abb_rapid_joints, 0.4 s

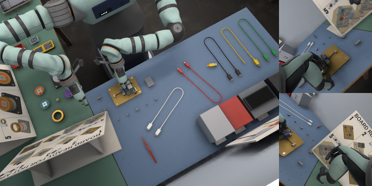R joints 142 108 -123 138 -132 71 -133, 467 -307 92, 0 0 -100, 100 -5 0, 15, tips 14 20 91, 14 59 92, 5 37 62. L joints 93 12 -63 100 92 -130 146, 453 -133 21, -10 -10 -99, -99 -1 10, 13, tips 15 -21 90, 14 -57 91, 5 -37 62. Torso joints 128. Base. Camera 846 -132 1000, -29 5 -95, 46 88 -10
T_ROB_R: MoveAbsJ [141.7,107.7,-123.1,137.9,-132.3,70.9,-132.9], vmax, fine, tool0;
T_ROB_R: g_MoveTo 14.9;
T_ROB_R: Set_thumb [14.0,20.4,90.9];
T_ROB_R: Set_index [14.2,59.0,91.8];
T_ROB_R: Set_middle [5.3,36.9,62.3];
T_ROB_L: MoveAbsJ [93.4,12.5,-63.5,100.5,91.8,-130.5,145.6], vmax, fine, tool0;
T_ROB_L: g_MoveTo 13.3;
T_ROB_L: Set_thumb [14.5,-21.0,90.3];
T_ROB_L: Set_index [14.3,-57.1,91.2];
T_ROB_L: Set_middle [5.2,-36.7,62.0];
Set_torso [127.9];
Set_base [0.0,0.0,0.0];

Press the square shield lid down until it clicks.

T_ROB_R: g_MoveTo 15.2;
T_ROB_R: Set_thumb [14.0,20.3,90.9];
T_ROB_R: Set_index [14.2,59.1,91.7];
T_ROB_R: Set_middle [5.3,36.9,62.4];
T_ROB_L: MoveAbsJ [93.3,12.9,-63.7,101.2,92.1,-130.6,146.0], vmax, fine, tool0;
T_ROB_L: g_MoveTo 13.8;
T_ROB_L: Set_thumb [14.6,-20.2,90.2];
T_ROB_L: Set_index [14.3,-57.8,92.1];
T_ROB_L: Set_middle [5.2,-36.1,62.5];
Set_base [0.1,-0.1,0.0];
